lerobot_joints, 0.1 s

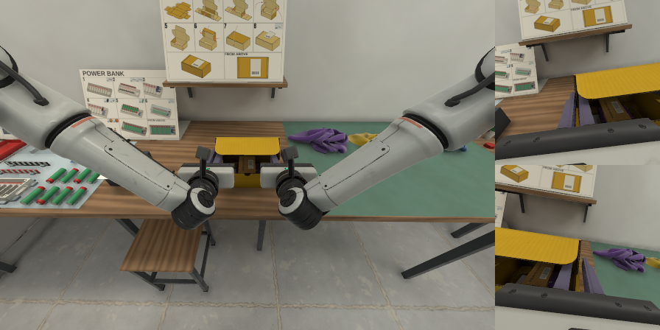R joints 112 14 -138 122 -164 85 137, 570 -98 116, 96 -1 -27, -1 -100 0, 23. L joints 113 14 -139 123 -164 85 138, 571 97 117, 96 -1 -27, 0 -100 0, 8. Torso joints 297. Base. Head 0 43. Camera 152 0 452, 73 0 -68, 0 -100 0
{"right_j1.pos": 112.4, "right_j2.pos": 14.1, "right_j3.pos": -137.8, "right_j4.pos": 122.3, "right_j5.pos": -163.8, "right_j6.pos": 85.3, "right_j7.pos": 136.9, "right_grip.pos": 18, "left_j1.pos": 112.9, "left_j2.pos": 13.8, "left_j3.pos": -138.6, "left_j4.pos": 122.5, "left_j5.pos": -164.4, "left_j6.pos": 84.7, "left_j7.pos": 137.9, "left_grip.pos": 6, "t1.pos": 297.2, "forward.pos": 0.0, "left.pos": 0.0, "turn_left.pos": 0.0, "pan.pos": 0.0, "tilt.pos": 42.9}

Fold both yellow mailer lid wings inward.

{"right_j1.pos": 112.5, "right_j2.pos": 14.2, "right_j3.pos": -137.6, "right_j4.pos": 122.4, "right_j5.pos": -163.6, "right_j6.pos": 85.0, "right_j7.pos": 136.7, "right_grip.pos": 19, "left_j1.pos": 113.3, "left_j2.pos": 14.1, "left_j3.pos": -138.2, "left_j4.pos": 122.6, "left_j5.pos": -163.6, "left_j6.pos": 84.0, "left_j7.pos": 137.3, "left_grip.pos": 19, "t1.pos": 297.1, "forward.pos": 0.0, "left.pos": 0.0, "turn_left.pos": 0.0, "pan.pos": -0.1, "tilt.pos": 43.0}
